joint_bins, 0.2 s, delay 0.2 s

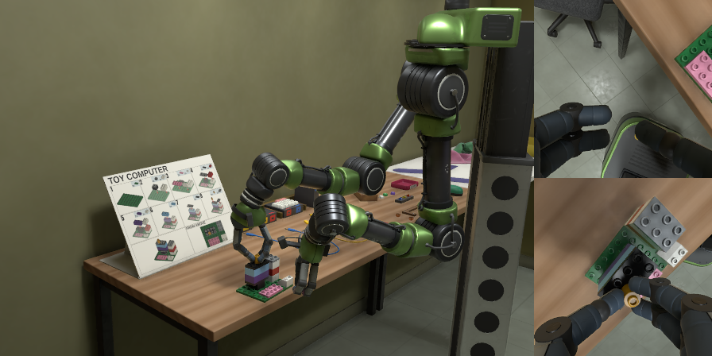R joints -51 36 70 -16 -79 -152, 489 251 100, -13 -7 -99, -92 -37 15, 3, tips 0 -6 144, 12 14 146, -12 14 146. L joints 42 -16 130 47 -112 81, 352 347 67, 23 7 -97, 33 -94 1, 19, tips 0 19 129, 12 -18 130, -12 -18 130. Torso joints 587. Base. Camera 139 1563 672, 23 -94 -26, -97 -24 2

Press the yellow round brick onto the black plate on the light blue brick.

128 128 127 128 130 128 0 128 128 128 128 128 128 128 128 128 128 128 128 128 128 128 39 128 128 128 128 128 128 128 128 128 128 128 128 128
